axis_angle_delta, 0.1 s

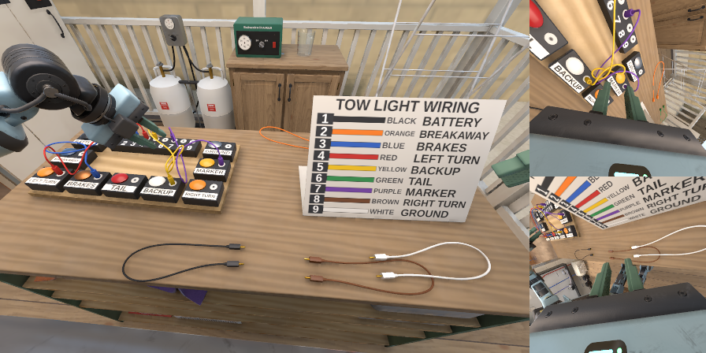R 424 -342 1119, 10 58 -81, 3 -82 -58, 26. L 557 299 1046, 46 -26 -85, 59 -61 52, 26. Base. Head 5 47. Camera 177 7 1347, 68 6 -73, 8 -100 0

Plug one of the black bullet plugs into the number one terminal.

right position: 0.0 0.0 0.0
left position: -4.5 -5.0 -0.4; rotation: -0.72 0.57 0.39 17.8
base: 0.0 0.0 0.0
